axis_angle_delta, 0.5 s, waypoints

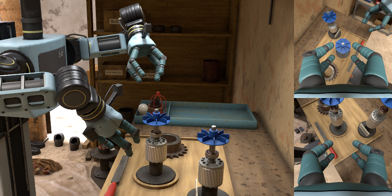R 418 -283 1009, 30 57 -76, 88 -48 0, 45, tips 19 -31 131, 19 30 131, -19 31 131, -19 -31 130. L 447 -60 1130, 36 -56 -75, -85 -53 0, 42, tips 18 30 131, 19 -29 131, -19 -29 131, -19 30 131. Camera 605 -1007 1346, -16 94 -29, 98 17 0

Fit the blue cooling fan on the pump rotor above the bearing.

right position: 0.0 0.0 0.1; gripper: 4.6; thumb: 0.0 0.0 0.0; index: 0.0 0.1 0.0; middle: 0.0 0.0 0.0; ring: 0.0 -0.1 0.0
left position: -0.6 1.1 1.4; rotation: 0.66 0.67 -0.34 0.3; gripper: 4.2; thumb: 0.0 0.0 0.0; index: 0.0 0.0 0.0; middle: 0.0 0.0 0.0; ring: 0.0 0.0 0.0
